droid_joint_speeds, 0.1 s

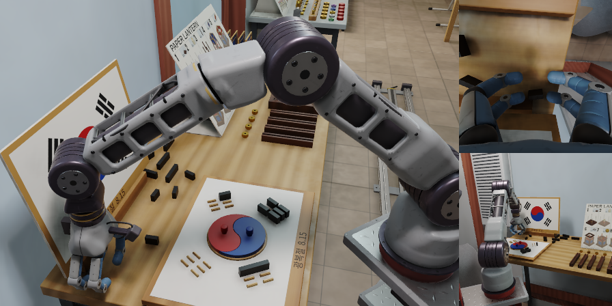R joints 20 44 76 0 59 -71, 947 -228 14, 0 0 -100, 63 78 0, 35, tips 18 -26 131, 18 26 131, -18 26 131, -18 -26 131. Torso joints 248. Base. Camera 1004 362 666, -41 -72 -57, -87 49 0

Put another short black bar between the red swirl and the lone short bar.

[0.00, 0.01, 0.00, 0.00, -0.01, 0.00, 0.72, 0.000, 0.000, 0.000, 0.000, 0.000, 0.000, 0.000, 0.000, 0.000, 0.000, 0.000, 0.000, 0.000, 0.000, 0.000, 0.00]
